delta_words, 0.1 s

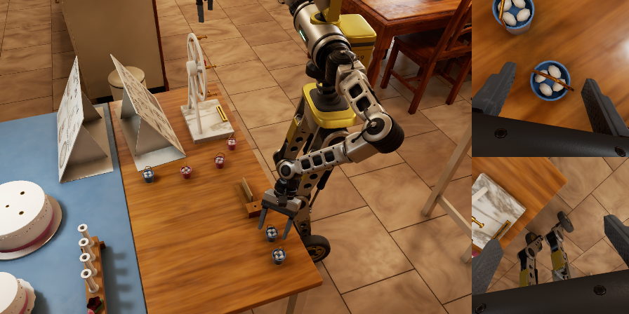R -118 700 1553, 1 100 0, 25 0 97, 110. L 124 1030 717, -24 86 -46, -88 0 47, 72. Base. Camera 1069, 1 70 71, 100 -1 0

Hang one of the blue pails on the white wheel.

R right 0 L left 3 down 11 near 6 B500500500
